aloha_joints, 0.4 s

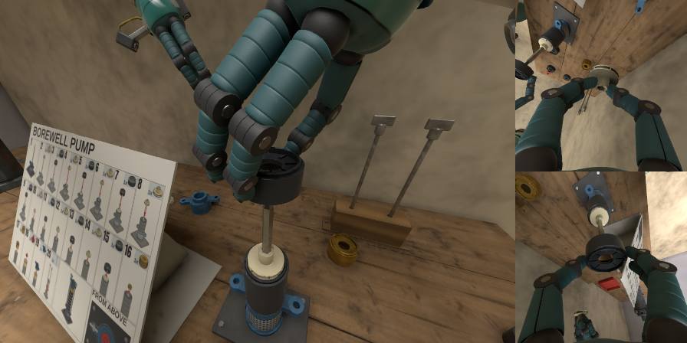R joints 89 37 -63 124 79 -80 -50, 328 63 289, 10 36 -93, -91 42 6, 56, tips 0 -28 148, 12 40 150, -12 49 147. L joints 94 81 -80 95 127 -66 -124, 497 238 332, 7 -51 -86, 88 44 -19, 20, tips 0 15 145, 12 -12 145, -12 -32 147. Torso joints 475. Base. Head 19 30. Camera 193 30 353, 82 29 -49, 33 -94 0
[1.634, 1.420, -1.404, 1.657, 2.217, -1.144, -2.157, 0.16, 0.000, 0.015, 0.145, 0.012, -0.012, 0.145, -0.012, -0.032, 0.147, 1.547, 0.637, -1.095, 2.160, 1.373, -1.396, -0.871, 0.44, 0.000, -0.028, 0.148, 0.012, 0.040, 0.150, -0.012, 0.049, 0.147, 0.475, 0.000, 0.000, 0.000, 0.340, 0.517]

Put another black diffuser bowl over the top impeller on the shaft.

[1.634, 1.420, -1.404, 1.657, 2.217, -1.144, -2.157, 0.03, 0.000, 0.009, 0.143, 0.012, -0.002, 0.141, -0.012, -0.032, 0.147, 1.453, 0.619, -1.186, 2.151, 1.235, -1.338, -0.887, 0.33, 0.000, -0.020, 0.146, 0.012, 0.029, 0.149, -0.012, 0.050, 0.147, 0.475, 0.000, 0.000, 0.000, 0.337, 0.516]
